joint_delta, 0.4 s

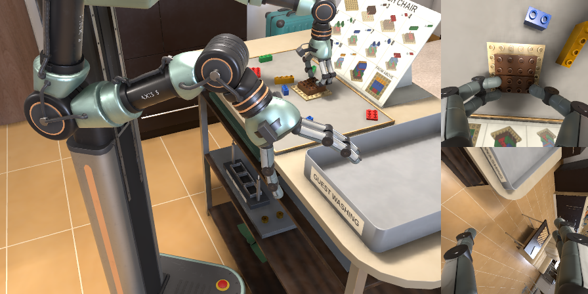R joints -23 1 139 0 -76 -4, 419 -241 243, 63 -1 -77, 77 9 63, 126, tips 0 -75 146, 12 74 147, -12 74 147. L joints -5 36 82 37 -79 -57, 380 469 41, 0 0 -100, -62 79 0, 41, tips 0 31 130, 12 -27 130, -12 -27 131. Torso joints 933. Base. Camera 433 -827 712, -23 78 -59, 97 26 -3

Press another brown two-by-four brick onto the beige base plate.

R503494498497498495500i500500500m500500500 L510485471487514485495t500499506i500506498m500506498 B500500500
